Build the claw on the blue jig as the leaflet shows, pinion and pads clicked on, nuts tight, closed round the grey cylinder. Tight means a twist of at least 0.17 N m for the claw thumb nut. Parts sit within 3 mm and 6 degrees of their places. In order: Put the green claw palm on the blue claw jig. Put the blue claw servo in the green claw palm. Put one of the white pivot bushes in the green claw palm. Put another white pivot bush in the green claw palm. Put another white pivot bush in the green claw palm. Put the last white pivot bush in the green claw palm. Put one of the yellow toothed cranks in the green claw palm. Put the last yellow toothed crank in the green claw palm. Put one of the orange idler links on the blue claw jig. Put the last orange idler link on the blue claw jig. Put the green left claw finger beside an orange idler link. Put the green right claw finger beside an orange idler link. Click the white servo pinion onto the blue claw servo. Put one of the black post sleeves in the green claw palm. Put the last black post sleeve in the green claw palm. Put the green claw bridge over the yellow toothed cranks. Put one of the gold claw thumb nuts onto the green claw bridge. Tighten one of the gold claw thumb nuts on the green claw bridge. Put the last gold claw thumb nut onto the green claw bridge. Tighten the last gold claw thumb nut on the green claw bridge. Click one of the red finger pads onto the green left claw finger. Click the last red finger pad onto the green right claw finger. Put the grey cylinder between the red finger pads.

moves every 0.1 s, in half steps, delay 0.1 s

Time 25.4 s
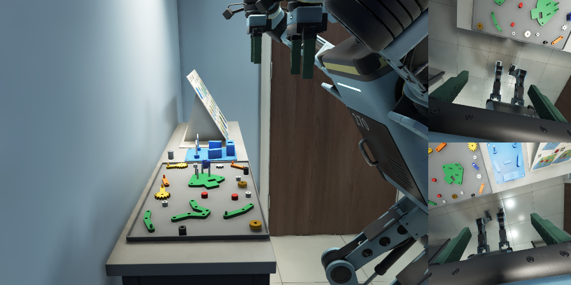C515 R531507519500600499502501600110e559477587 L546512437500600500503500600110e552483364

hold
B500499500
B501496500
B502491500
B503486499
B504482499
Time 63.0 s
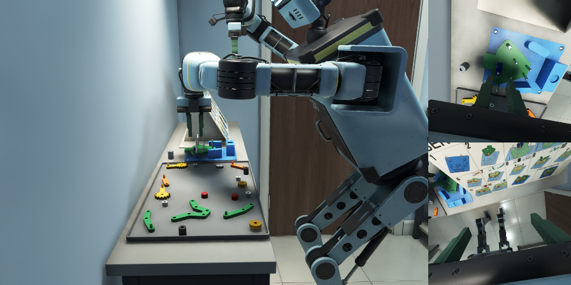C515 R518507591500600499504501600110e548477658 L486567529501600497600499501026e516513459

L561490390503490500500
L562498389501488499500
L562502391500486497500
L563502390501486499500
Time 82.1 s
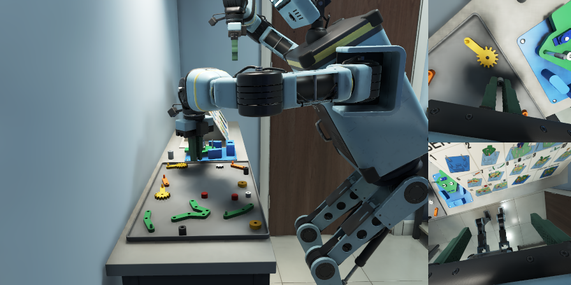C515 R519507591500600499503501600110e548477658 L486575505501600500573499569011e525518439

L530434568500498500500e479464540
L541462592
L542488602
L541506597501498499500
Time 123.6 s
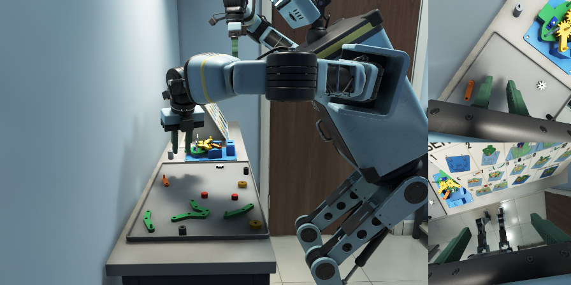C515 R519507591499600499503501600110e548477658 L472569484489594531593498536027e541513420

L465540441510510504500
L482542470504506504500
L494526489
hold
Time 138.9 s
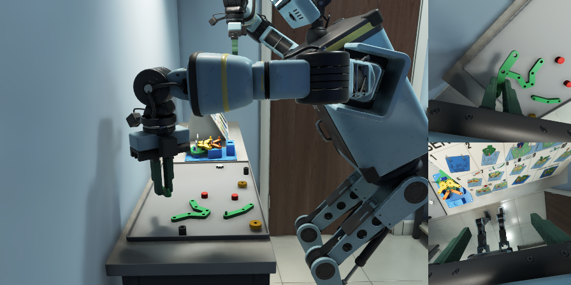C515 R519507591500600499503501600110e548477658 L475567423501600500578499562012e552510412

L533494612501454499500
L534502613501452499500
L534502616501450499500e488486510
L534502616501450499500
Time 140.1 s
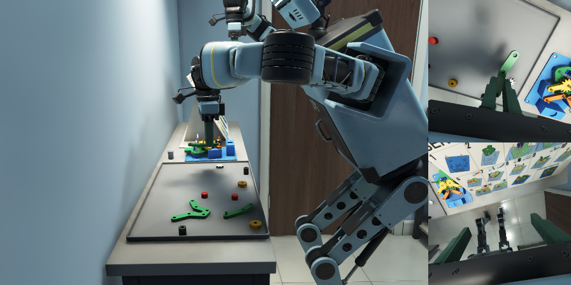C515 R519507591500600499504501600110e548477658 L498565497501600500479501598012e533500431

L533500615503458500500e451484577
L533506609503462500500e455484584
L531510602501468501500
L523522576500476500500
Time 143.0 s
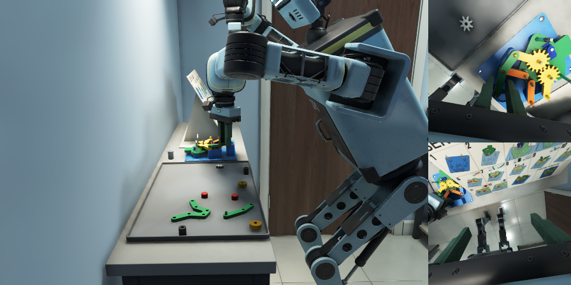C515 R519507591500600499503501600110e548477658 L508575530500600500441500581022e519501456

L502468480500514500500
L503466443500538500500
L502472415500558500505e539492419
L505486404500570500500e546502415
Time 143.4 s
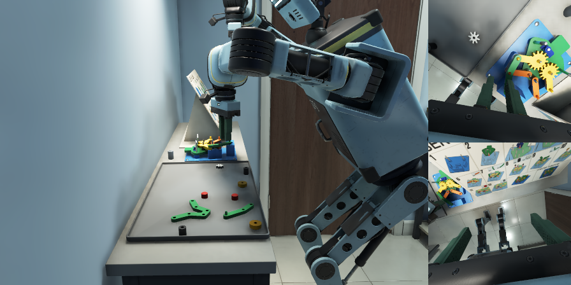C515 R519507591500600499503501600110e548477658 L508568519500600500463500593024e524499445

L505496404499576499500e550512413
L505500409499576499500e552518420
L504500414499576499500e552520429
L504500416500576500500e555520434
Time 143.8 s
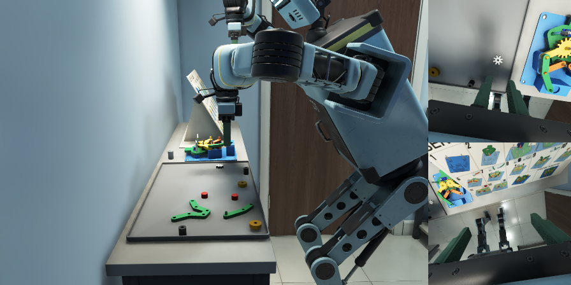C515 R519507591500600499503501600110e548477658 L509568499501600500519500598027e536502427

L504500422500576500500e554516444
L504500422499576499500
L503500423499576499500
L503500423500576500500
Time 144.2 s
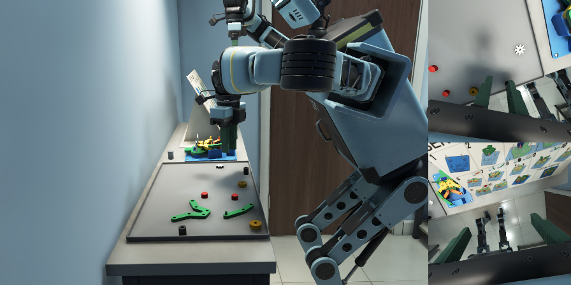C515 R519507591500600499503501600110e548477658 L510568482501600500570499572027e548507415

L504500425500576500500
L504500425499576501500e558510467
L504500425499576501500
L504500425500576500500
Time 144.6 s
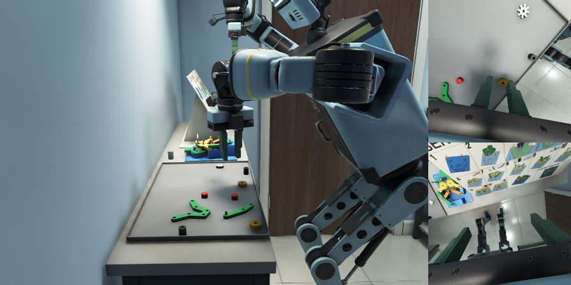C515 R519507591500600499504501600110e548477658 L511568465501600500597499523027e561510407

L502500421499576499500
L502500418497576500500
L502502418499576501500
L504502414500576500500
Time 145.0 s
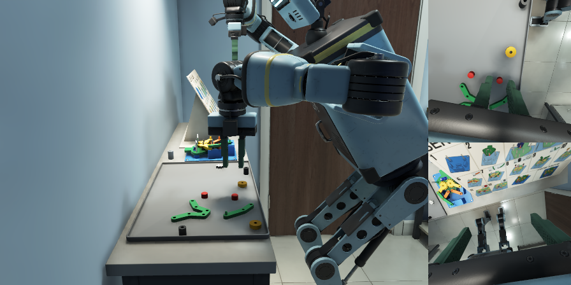C515 R519507591500600499503501600110e548477658 L512568447501600500594499466027e573515402

L505508409500576500500
L505520404500574500500
L502534418499566501500
L502548448499552501500
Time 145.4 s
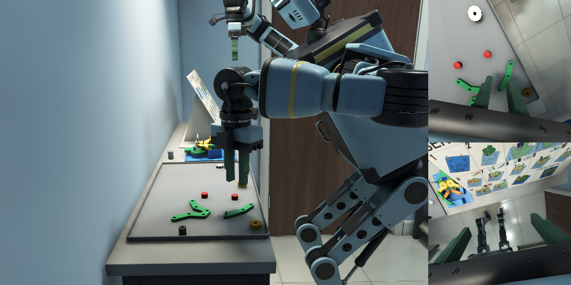C515 R519507591500600499503501600110e548477658 L512572428501600500563499423027e584519400

L502544474499532501500
L500522492499514501500
hold
hold
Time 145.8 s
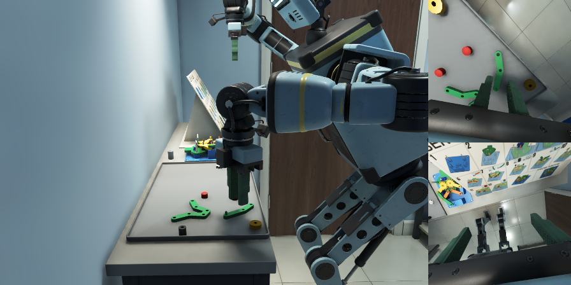C515 R519507591500600499503501600110e548477658 L513578425501600499551499414027e585520399

L500500500
L500508500
L499526501
L499536501
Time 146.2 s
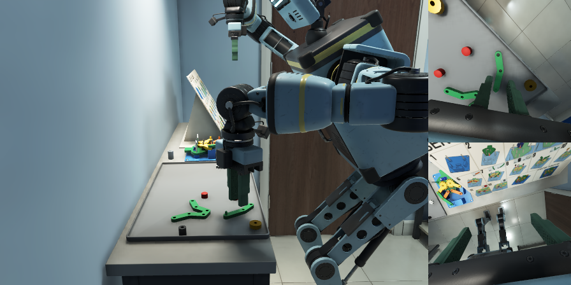C515 R519507591500600499503501600110e548477658 L513580425500600499551499414027e585520399

L500534500501500499500
L500524500
hold
L500502500500500500473
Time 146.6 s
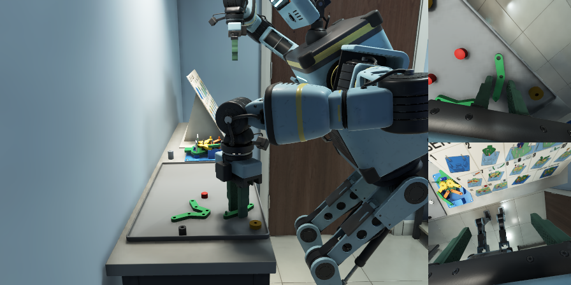C515 R519507591500600499503501600110e548477658 L513585425501600500551499414027e584521400

hold
hold
hold
hold
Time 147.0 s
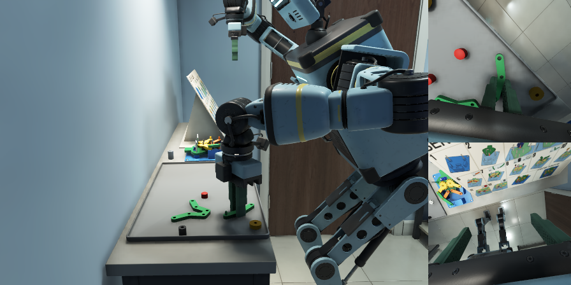C515 R519507591500600499503501600110e548477658 L513585425501600500551499414012e584521400

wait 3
L500486500500496500500
L500464503500492500500
L499438513500486500500
L498416531500474500500
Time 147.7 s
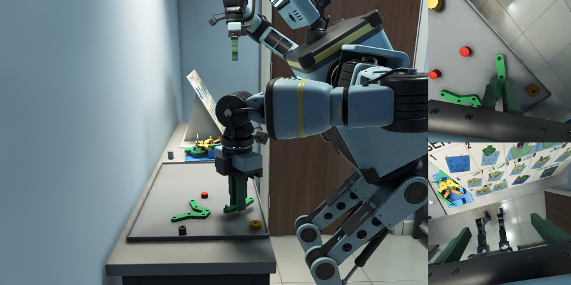C515 R519507591500600499503501600110e548477658 L513578426501600500556500417012e585520400

L495420558499464499500
L495442585499458499500e454474509
Re501494501 L494468606500454500500e441468514
L493488614500450500500e433470520
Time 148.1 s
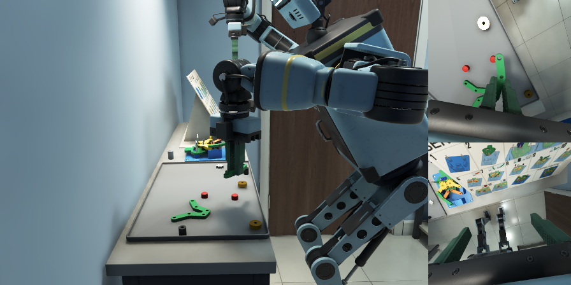C515 R519507591499600499503501600110e549476658 L511565443501600499579499438012e576515401

L495500615501448499500e423476527
L493500616501446499500e421470533
L493500616501444499500
L492500615501442501500
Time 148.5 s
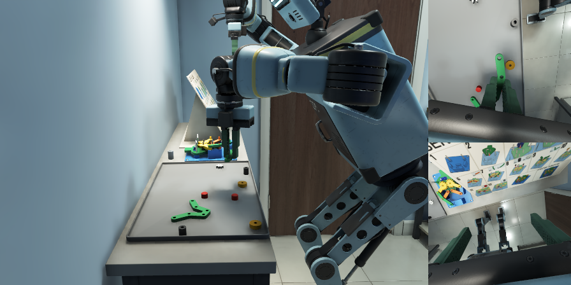C515 R519507591500600499504501600110e548477658 L510565468502600499597498474012e558508409

L493500616501440501500
L493500616500440500500
L493500616501442499500e417474576
L493500616503444500500e424474582
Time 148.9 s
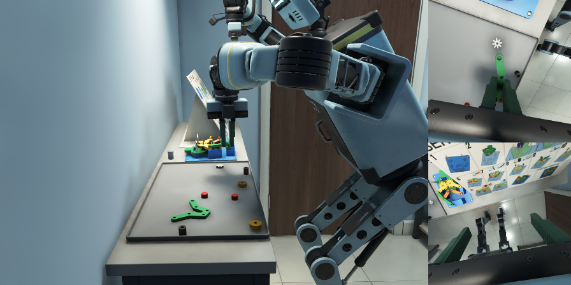C515 R519507591500600499503501600110e549477658 L509565494502600499598498518012e539503424

L492500615501444501500e430474591
L493502614500446500500e436480596
L492500615501448501500e443486600
L493500616501450501500e450490604
